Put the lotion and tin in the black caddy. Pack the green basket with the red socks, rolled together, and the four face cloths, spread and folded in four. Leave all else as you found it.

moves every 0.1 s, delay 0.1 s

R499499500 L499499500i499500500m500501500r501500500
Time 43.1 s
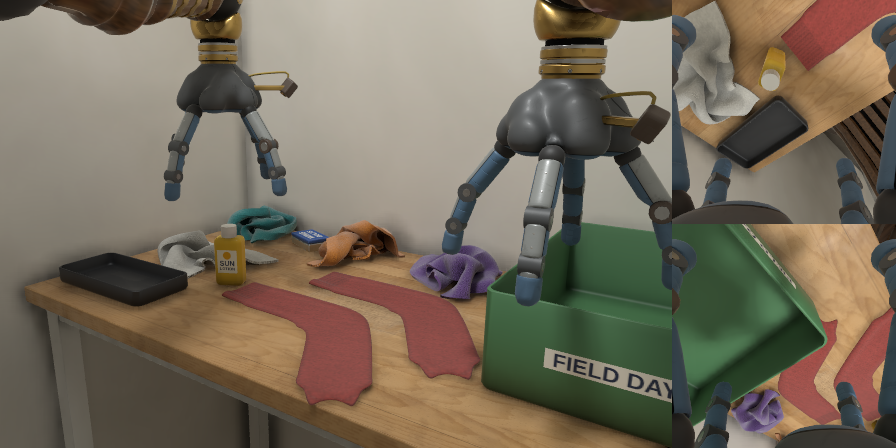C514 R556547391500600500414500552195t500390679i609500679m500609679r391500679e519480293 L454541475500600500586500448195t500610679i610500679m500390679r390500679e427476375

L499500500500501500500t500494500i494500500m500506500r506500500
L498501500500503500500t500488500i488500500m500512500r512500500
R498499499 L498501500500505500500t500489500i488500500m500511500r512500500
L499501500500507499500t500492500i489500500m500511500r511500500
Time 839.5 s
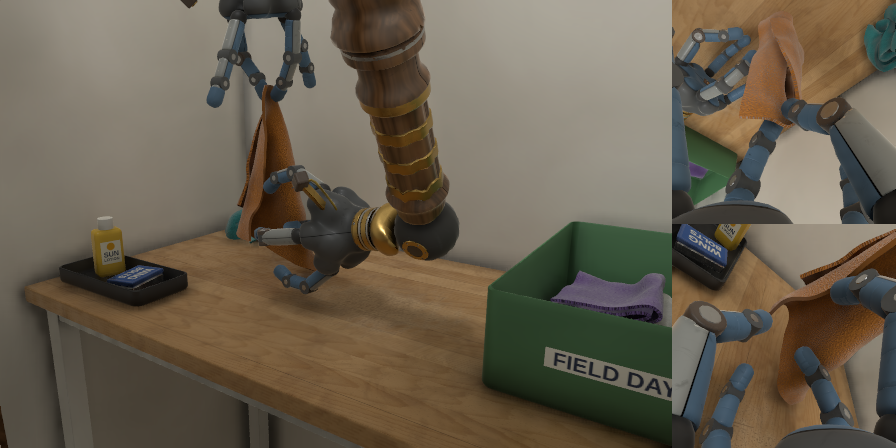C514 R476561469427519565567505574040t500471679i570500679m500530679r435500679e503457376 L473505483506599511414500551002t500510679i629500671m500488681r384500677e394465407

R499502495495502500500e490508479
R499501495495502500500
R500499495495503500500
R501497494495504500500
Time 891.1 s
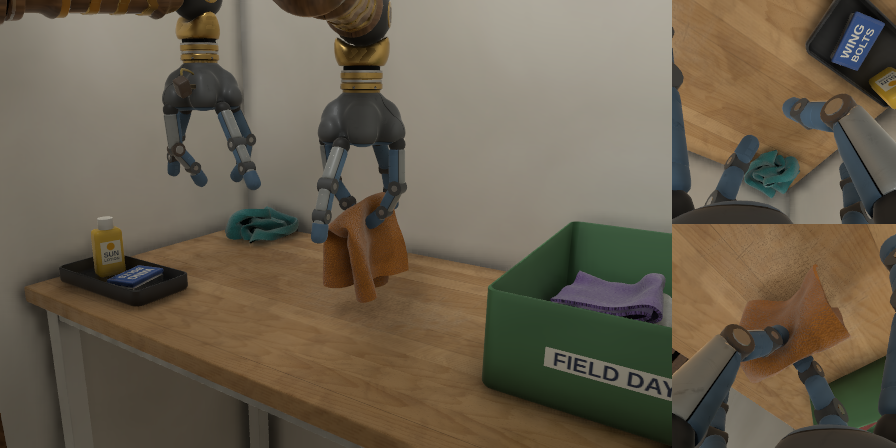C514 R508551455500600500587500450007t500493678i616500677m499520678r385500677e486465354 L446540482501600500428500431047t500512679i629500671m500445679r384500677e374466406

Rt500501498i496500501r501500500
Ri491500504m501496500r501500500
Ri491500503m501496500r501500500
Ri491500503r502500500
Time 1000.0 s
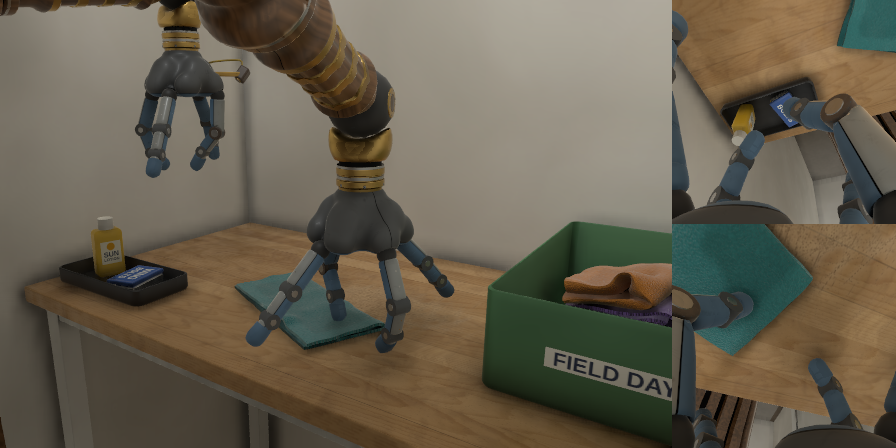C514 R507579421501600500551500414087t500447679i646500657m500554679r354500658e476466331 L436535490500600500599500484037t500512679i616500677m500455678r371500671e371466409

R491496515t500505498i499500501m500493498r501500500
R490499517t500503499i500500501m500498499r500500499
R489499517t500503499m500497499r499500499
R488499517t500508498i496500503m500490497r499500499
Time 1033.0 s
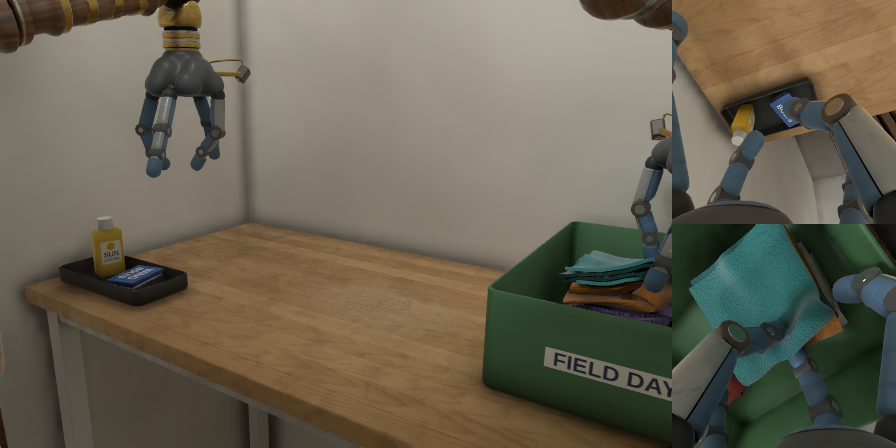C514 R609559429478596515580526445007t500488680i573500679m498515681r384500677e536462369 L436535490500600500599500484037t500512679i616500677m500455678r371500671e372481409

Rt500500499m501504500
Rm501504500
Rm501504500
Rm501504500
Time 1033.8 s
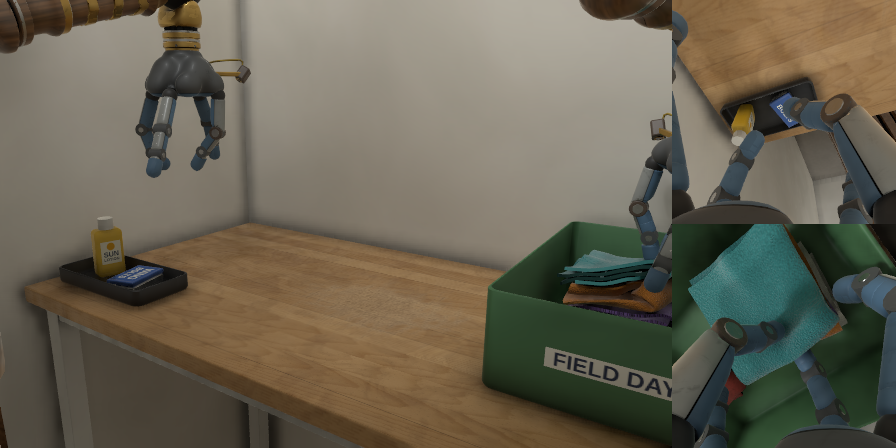C514 R609559429478596515580526445018t500487679i573500679m500525681r384500677e536462369 L436535490500600500599500484037t500512679i616500677m500455678r371500671e372481409

Rm500504500
Rm500504500
Rm500504500
Rm500504500
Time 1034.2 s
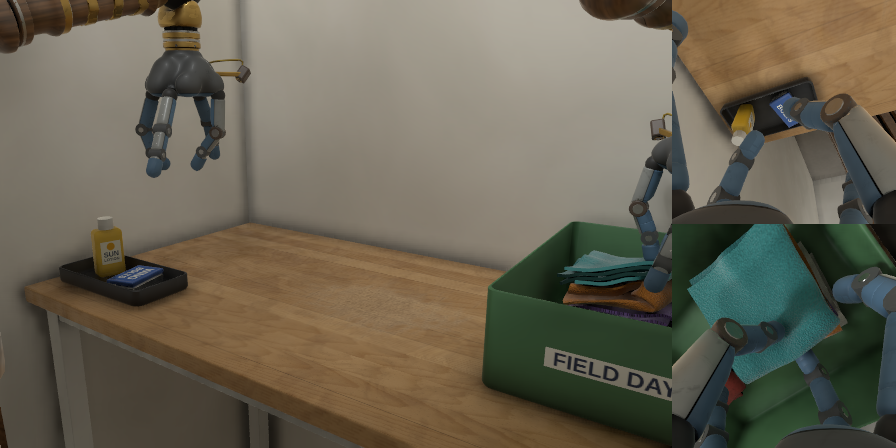C514 R609559429478596515580526445023t500487679i573500679m500530681r384500677e536462369 L436535490500600500599500484037t500512679i616500677m500455678r371500671e372481409

R500497498499500499500m500504500
R501495497498500497500m500504500
R502493496497500496500m500504500
R502491496497500495500m500504500
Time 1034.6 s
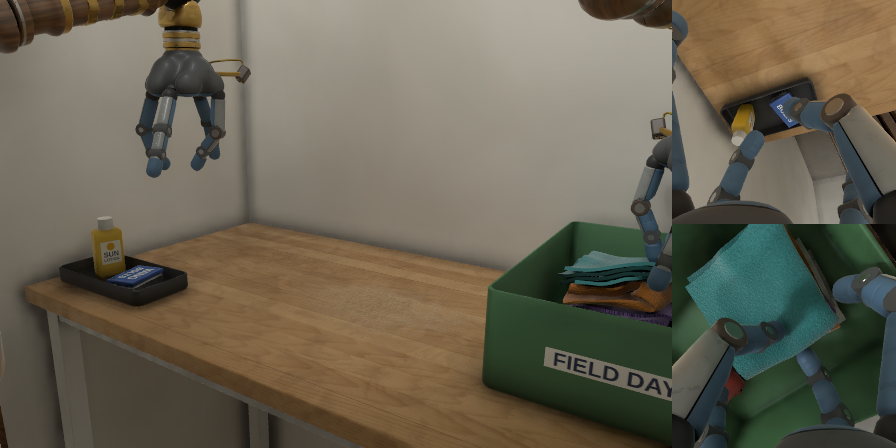C514 R609558428480597514580524445027t500488679i573500679m500535681r384500677e535463368 L436535490500600500599500484037t500512679i616500677m500455678r371500671e372481409

R501487497497500495500m500504499
R499485497496500495500m500504499
R499483498496500495500m500504499
R497483499497500495500m500504499
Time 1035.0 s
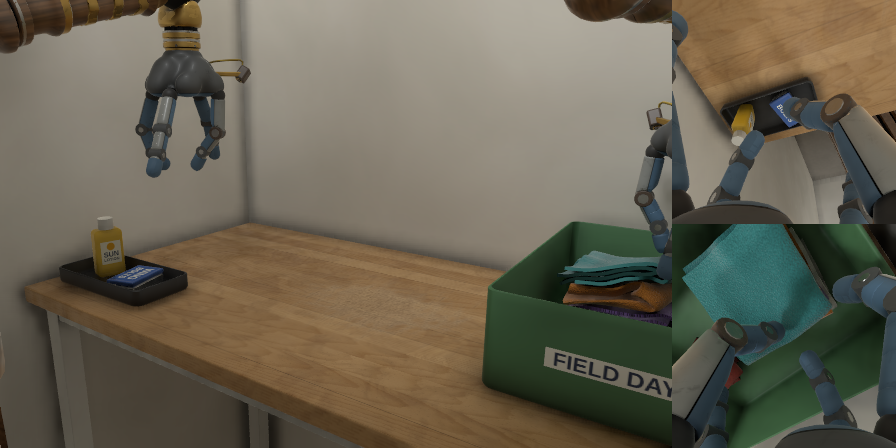C514 R611553427488599509581515444032t500488679i573500679m500539680r384500677e531465367 L436535490500600500599500484037t500512679i616500677m500455678r371500671e372481409

R494484500497500496500m500504499
R492484501497500497500
R489486503
R486488505499500499500m500501500
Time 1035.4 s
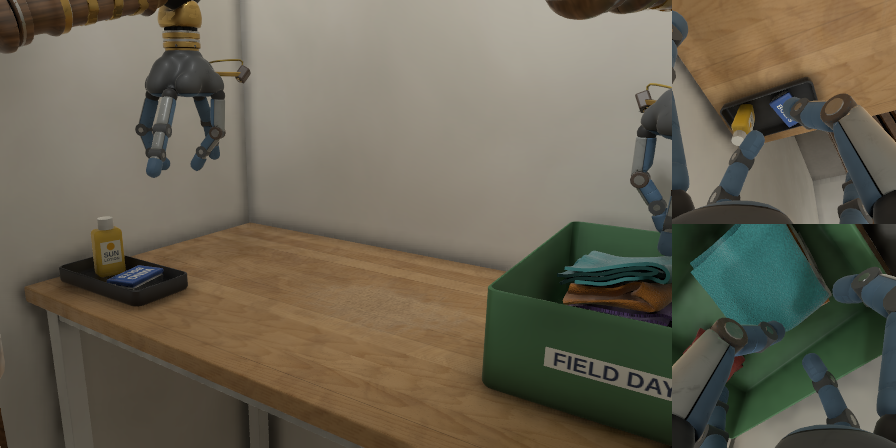C514 R609546427494600504582507443036t500488679i573500679m500544679r384500677e526468365 L436535490500600500599500484037t500512679i616500677m500455678r371500671e372481409

R486488505499500499500
R485489504499500499500
R485489505
R485488505499500500500
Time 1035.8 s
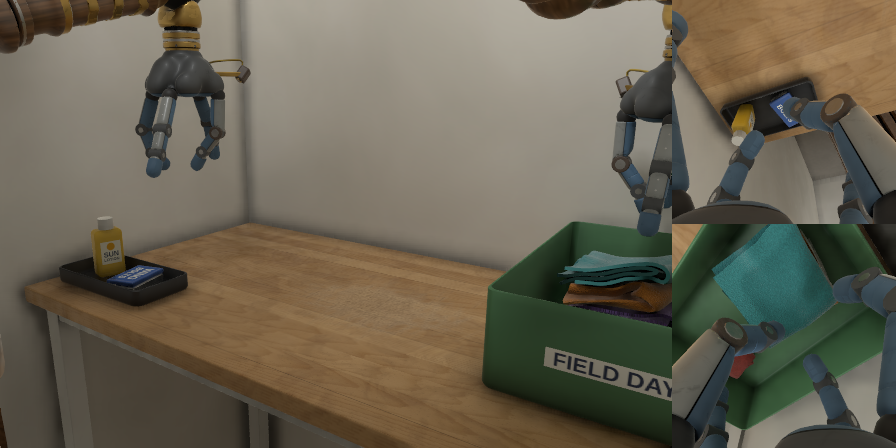C514 R603541429496600503582505443037t500488679i573500679m500544679r384500677e521470364 L436535490500600500599500484037t500512679i616500677m500455678r371500671e372481409

R485488504499500500500
R485489504499500499500
R485489505
R485489505
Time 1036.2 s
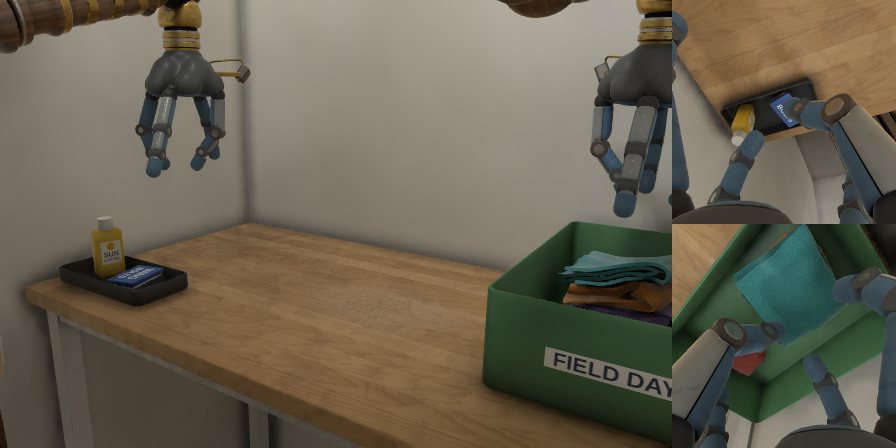C514 R597536431498600502582503443037t500488679i573500679m500544679r384500677e517472364 L436535490500600500599500484037t500512679i616500677m500455678r371500671e372481409

R486489504499500499500
R486488504
R486489504
R488491504499500500500
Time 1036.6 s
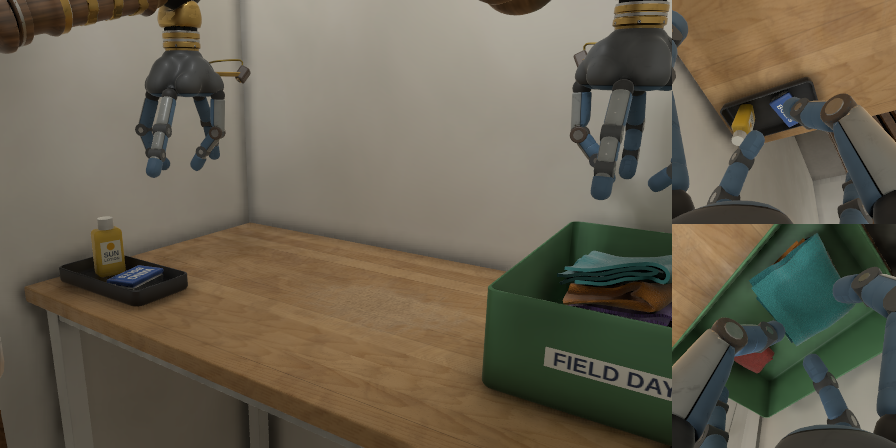C514 R591531433499600501582501443037t500488679i573500679m500544679r384500677e514473363 L436535490500600500599500484037t500512679i616500677m500455678r371500671e372481409

R491493503
R494495502500500500500
R496497500
R498499499
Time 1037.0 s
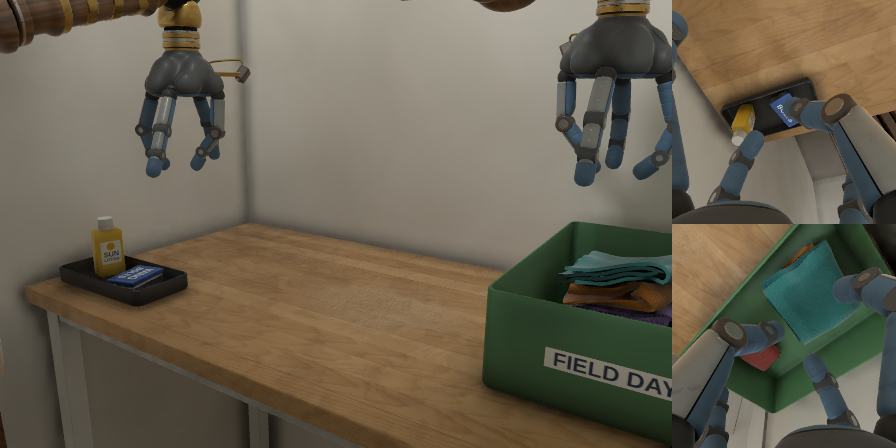C514 R587528435500600500582501443037t500488679i573500679m500544679r384500677e513474363 L436535490500600500599500484037t500512679i616500677m500455678r371500671e372481409

hold
hold
hold
Rt500498500i506500501m500497500r492500496 Lt500502501i508500496m500504501r495500497
R496499499500499499500t500479500i567500484m500490500r477500486 L499499498t500522500i524500486m500510500r487500490
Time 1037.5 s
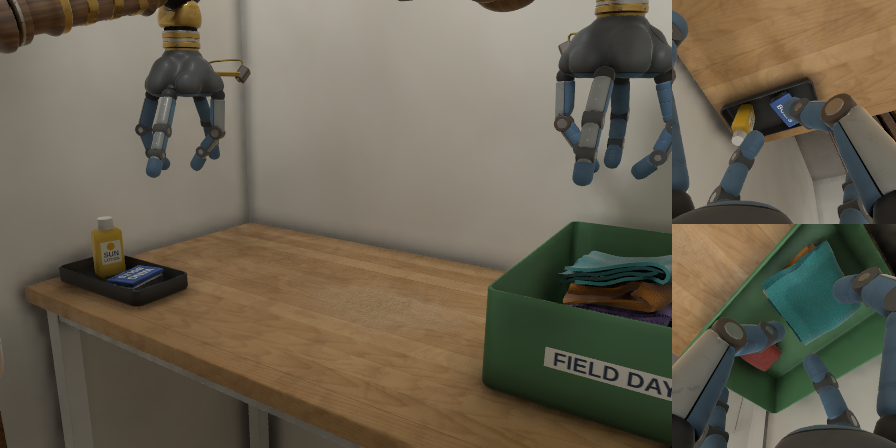C514 R587528435499600500582501443037t500488679i573500679m500544679r384500677e512474363 L436535490500600500599500484037t500512679i616500677m500455678r371500671e372481409

R493499497500497499500t500470502i569500482m500496500 L500499497t500526500i523500486m500503500
R490498496500496500500t500474500i551500479m500504500r484500489 L500499496t500523500i516500489m500495500r490500492
R488498495500495500500t500480499i519500487m500513499r488500491 L500499495t500522500i511500491m500487500
R486499495500494500500t500483499m500517500 L501498494t500521500m500483500r495500496
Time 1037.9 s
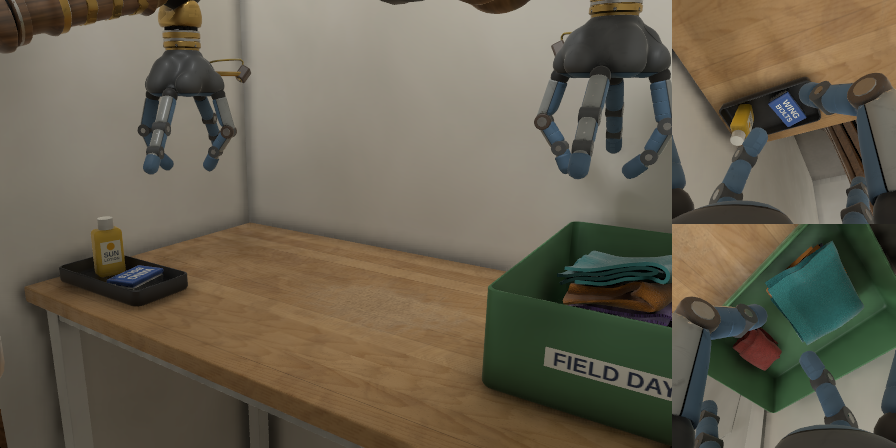C514 R584528434500600501584500446060t500460680i639500664m500540679r362500664e510475362 L437535489500600500599500484058t500537679i639500663m500459679r362500664e372481409

R485499495500493500500t500483500m500518500 L501498494t500521500m500482500r495500496
R484499494500493500500t500483500i501500499m500518500 L501499494t500518500m500482500r495500496
R483500494500493499500t500483500m500518500 L502499494t500517500m500482500r496500496
R484499494500493499500t500483500m500518500 L502498494t500517500m500482500r497500497
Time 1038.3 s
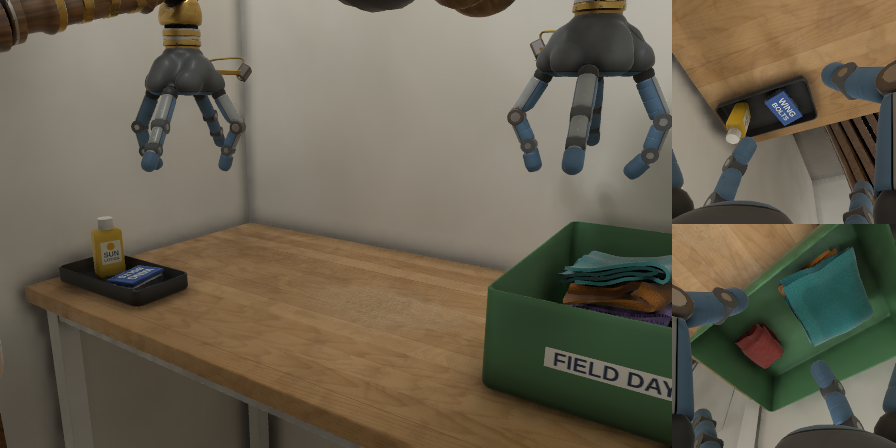C514 R578528432500600501589500455103t500438679i646500658m500561679r354500658e506477358 L437535487500600500599500484105t500563679i646500658m500438679r357500660e370480409

R484499494500493500500t500483500m500518500 L501498494t500517500m500482500
R485499494500493500500t500483500m500518500 L501498494t500517500m500482500
R484499494500493500500t500484499m500518499 L501499493t500517499m500482499
R484499495500493500500t500483499m500518499 L501499493t500516499m500482499
